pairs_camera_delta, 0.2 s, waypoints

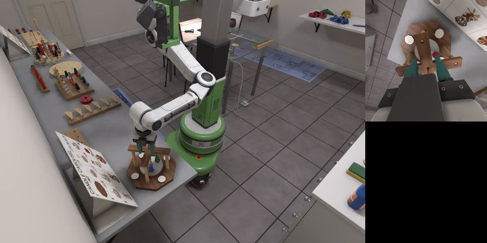R -166 135 1006, -2 75 66, -99 -10 9, 46. Base. Camera 1718, 1 -75 -66

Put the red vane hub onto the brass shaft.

position x=-6 y=-35 z=-19 rotation rx=+0.1 ry=+0.0 rz=+0.0 | base forward=+0 left=+0 turn_left=+0.0
